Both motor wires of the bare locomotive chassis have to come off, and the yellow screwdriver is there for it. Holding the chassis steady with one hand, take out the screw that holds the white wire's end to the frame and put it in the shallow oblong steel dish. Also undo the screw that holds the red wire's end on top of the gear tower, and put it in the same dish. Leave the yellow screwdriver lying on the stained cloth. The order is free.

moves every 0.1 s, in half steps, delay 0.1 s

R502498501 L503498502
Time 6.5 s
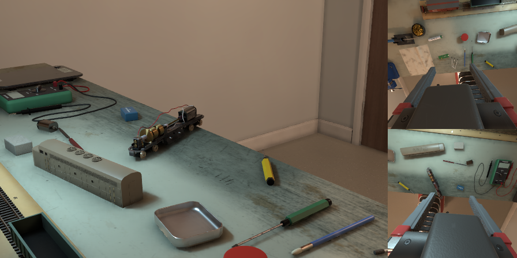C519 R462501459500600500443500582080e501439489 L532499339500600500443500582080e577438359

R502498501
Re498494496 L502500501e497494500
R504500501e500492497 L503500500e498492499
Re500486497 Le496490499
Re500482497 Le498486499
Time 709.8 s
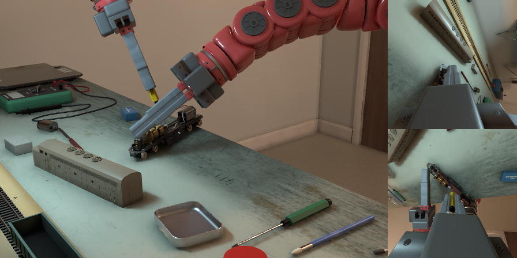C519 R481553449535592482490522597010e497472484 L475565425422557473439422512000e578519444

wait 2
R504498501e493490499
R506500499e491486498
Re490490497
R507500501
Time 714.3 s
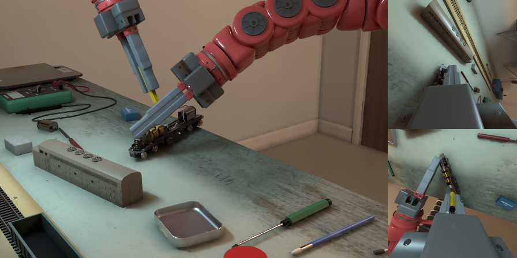C519 R481554449536592482448536578010e497473484 L475565425422557473439422512000e578519444

hold
hold
R502500501495484503500e492478497
R503500502489468507500
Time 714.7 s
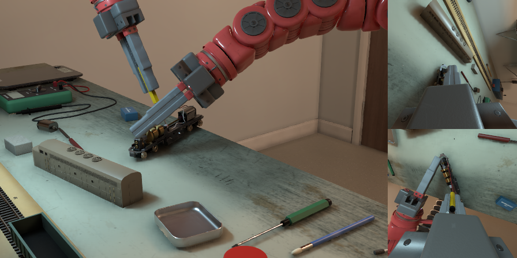C519 R481554449536591482448536577010e497473484 L475565425422557473439422512000e578519444

R503500502484456510500
R504500501483454509500
R506500499487466507500
R506500499
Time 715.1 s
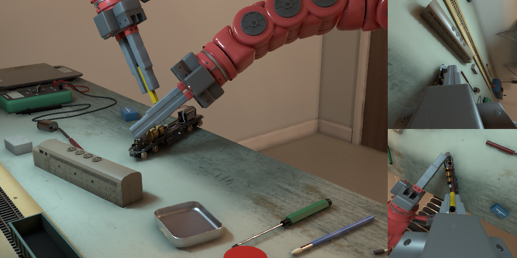C519 R481554449536592482432539562010e496471484 L475565425422557473439422512000e578519444

hold
hold
hold
hold
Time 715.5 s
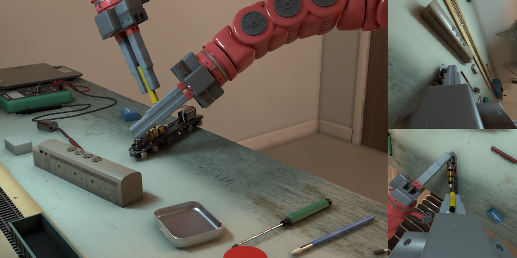C519 R481554449535592482426539555010e497471484 L475565425422557473439422512000e578519444

hold
hold
hold
hold
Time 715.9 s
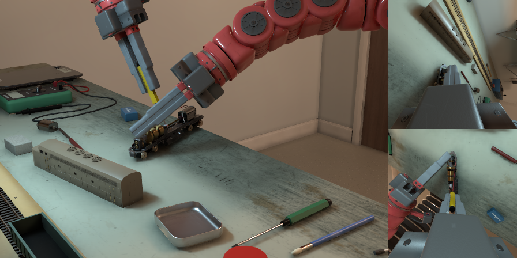C519 R481554449535592482426539555010e497471484 L475565425422557473439422512000e578519444

R506500499495484503500
R506500499488468506500
R506500499483454509500
R506500499483454509500
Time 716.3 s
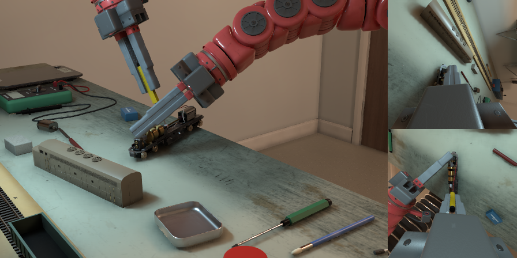C519 R481554449535592482422539549010e497471484 L475565425422557473439422512000e578519444

R506500499487466507500
hold
R504500501497492500500
hold
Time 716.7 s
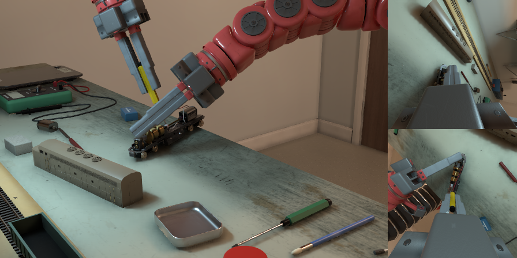C519 R481554449535592482412539528010e497472484 L475565425422557473439422512000e578519444

hold
hold
hold
R506500499495484503500
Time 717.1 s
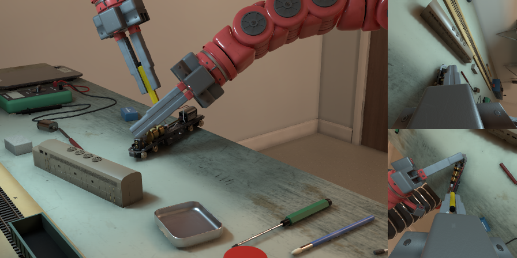C519 R481554449535592482412539527010e497472484 L475565425422557473439422512000e578519444

R504500501488468506500
R506500499484456508500e494496495
R504500501483454509500e488480499
R506498499488466509500
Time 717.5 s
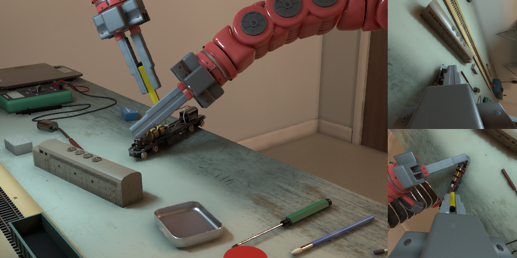C519 R481554449536592482409538513010e497473484 L475565425422557473439422512000e578519444

R504500501493480505500
hold
hold
hold
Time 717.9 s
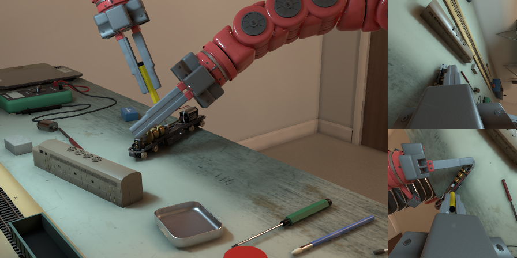C519 R482554449535592482407535497010e496470484 L475565425422557473439422512000e578519444

hold
R503500500495484503500
R503500500488468506500
R503500500484456508500
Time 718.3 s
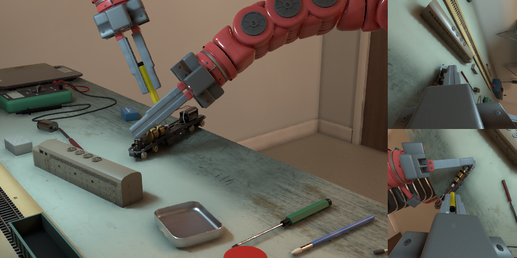C519 R482554449535592482407535495010e496470484 L475565425422557473439422512000e578519444

R504500498483454509500
R503500500487466507500
hold
hold
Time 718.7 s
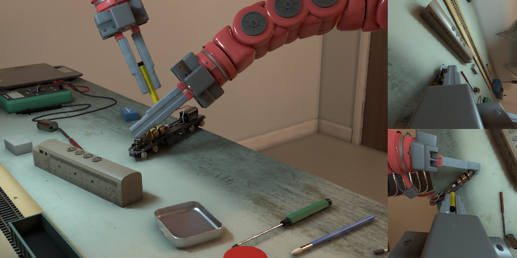C519 R481554449536592482409530470010e497472484 L475565425422557473439422512000e578519444

hold
hold
hold
hold
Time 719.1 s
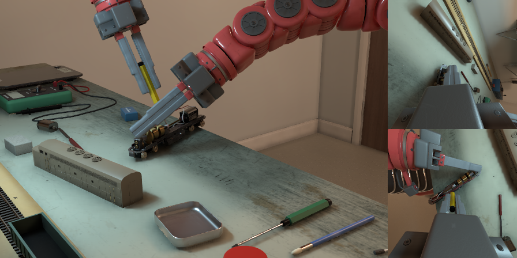C519 R481554449536592482410529466010e497472484 L475565425422557473439422512000e578519444

hold
hold
hold
hold
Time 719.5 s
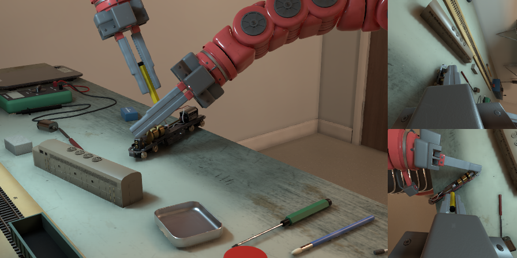C519 R481554449536592482410529467010e497472484 L475565425422557473439422512000e578519444

hold
hold
hold
hold
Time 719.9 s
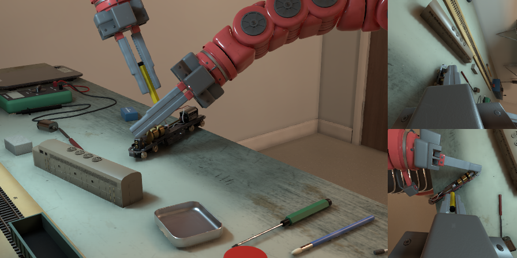C519 R481554449536592482410529467010e497472484 L475565425422557473439422512000e578519444

R503498500
R503494500
R502492501
R502490501
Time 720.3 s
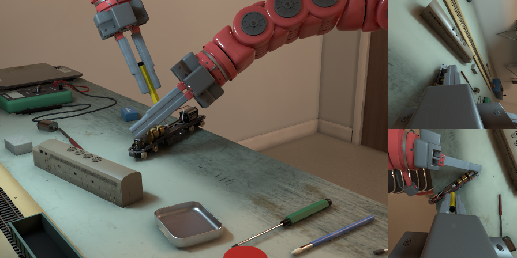C519 R481554449536592482410529467010e497472484 L475565425422557473439422512000e578519444

hold
R502494501
hold
hold
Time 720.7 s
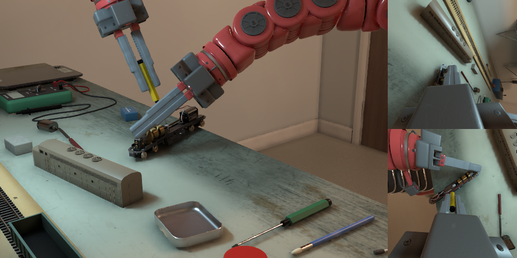C519 R481553449536592482410529467010e497471484 L475565425422557473439422512000e578519444

hold
R501498498
R500498497503506500500
R501498498515538494500
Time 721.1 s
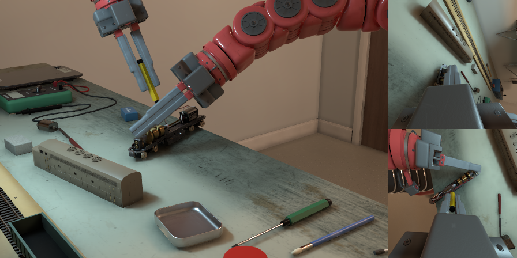C519 R481553449536592482410529467010e497472484 L475565425422557473439422512000e578519444

R502496497531576486500e491478493
R504496498542606479500
R506496499546620477500
R503496500549624477500
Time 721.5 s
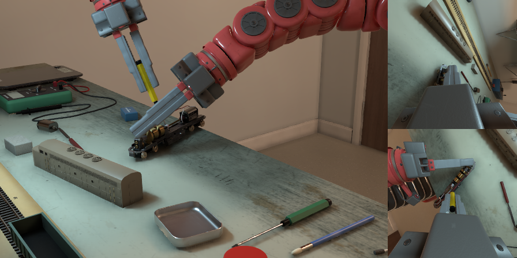C519 R481553449536592482407536501010e496469484 L475565425422557473439422512000e578519444

R503496500549626477500
R503496500550626475500
R504496498550626475500
R501494498549626477500
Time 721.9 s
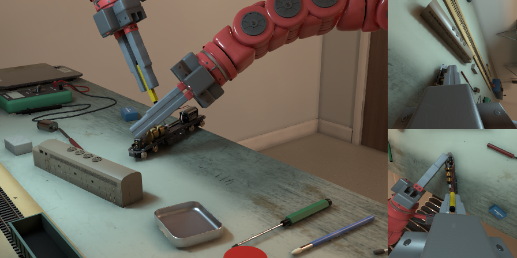C519 R481553449536592482438538569010e492461481 L475565425422557473439422512000e578519444

R502496497550626475500
R504496498550626475500
R502496497547618479500
R504496498535586484500
